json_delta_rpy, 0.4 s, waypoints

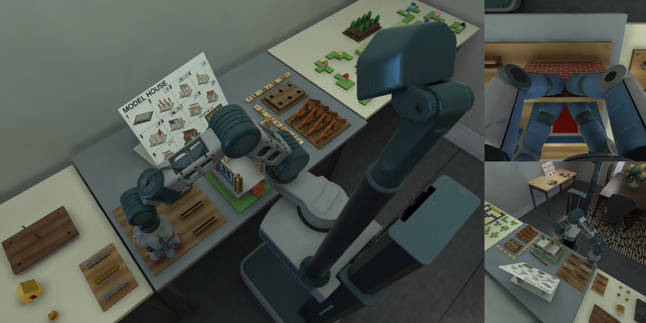R 297 459 910, 0 0 -100, 70 71 0, 9, tips 0 -14 156, 14 0 156, 0 14 156, -14 0 156. Base. Camera -103 470 1819, 44 -36 -82, -64 -77 0

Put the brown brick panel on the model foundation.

{"arm": {"position": {"x": 7.7, "y": -47.8, "z": 58.5}, "rotation": {"roll": 0.0, "pitch": 0.1, "yaw": 7.6}, "grip": 0.00, "thumb": {"thumb_x": 0.0, "thumb_y": 9.1, "thumb_z": -4.6}, "index": {"index_x": -15.9, "index_y": 0.0, "index_z": -9.0}, "middle": {"middle_x": 0.0, "middle_y": -15.9, "middle_z": -9.5}, "ring": {"ring_x": 13.6, "ring_y": 0.0, "ring_z": -7.9}}, "base": {"forward": 0.1, "left": 0.0, "turn_left": 0.0}}
